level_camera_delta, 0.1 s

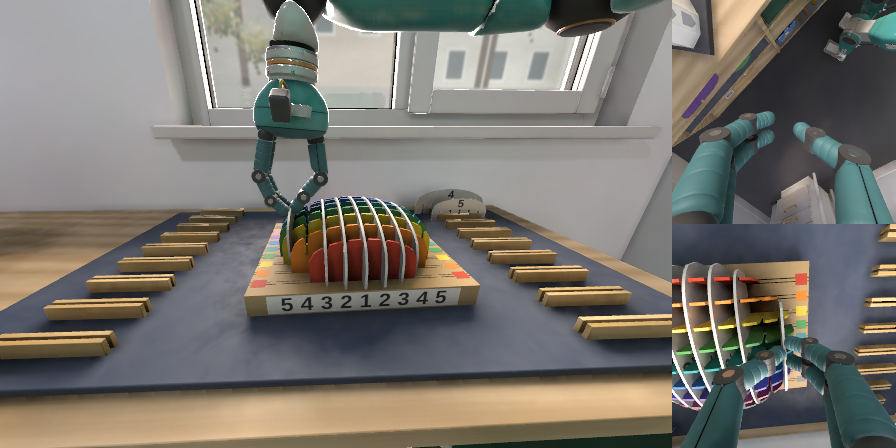R -63 92 321, -8 100 -1, -99 -8 -7, 0, tips 0 -7 146, 12 8 147, -12 9 147. L -498 -54 -124, -4 100 4, 73 6 -68, 20, tips 0 19 145, 12 -18 147, -12 -18 147. Base. Head -21 21. Camera 205, 0 36 93, 100 0 0

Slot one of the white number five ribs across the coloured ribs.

R500505500t500508496i500491496m500493497 L500500500500500500501t500500500i500500500m500500500 B500500500 E500500
